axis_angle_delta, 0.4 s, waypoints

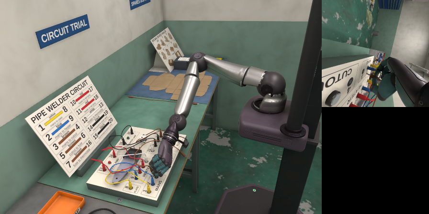R 398 473 857, 56 63 -54, -74 67 0, 0, tips 18 35 106, 19 55 108, 7 45 65, -10 43 58, -22 41 52. Base. Camera -59 1083 1591, 46 -73 -50, -86 -50 -7

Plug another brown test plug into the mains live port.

position: -0.2 -0.1 -0.1; rotation: -0.88 0.33 0.35 0.1; thumb: 0.0 0.4 -0.2; index: 0.0 -0.3 -0.2; middle: 0.0 0.0 0.0; ring: 0.0 0.0 0.0; little: 0.0 0.0 0.0
base: 0.0 0.0 0.0
